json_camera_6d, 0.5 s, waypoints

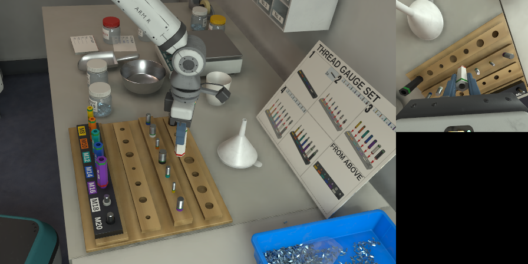R -41 9 1020, -10 76 64, -13 63 -77, 24. Base. Camera 782, 10 -77 -63
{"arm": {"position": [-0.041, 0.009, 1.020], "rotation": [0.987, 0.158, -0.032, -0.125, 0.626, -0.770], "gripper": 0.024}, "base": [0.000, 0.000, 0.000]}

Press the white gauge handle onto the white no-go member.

{"arm": {"position": [-0.163, 0.064, 0.917], "rotation": [0.971, -0.063, 0.231, 0.217, 0.636, -0.740], "gripper": 0.000}, "base": [0.000, 0.000, 0.000]}
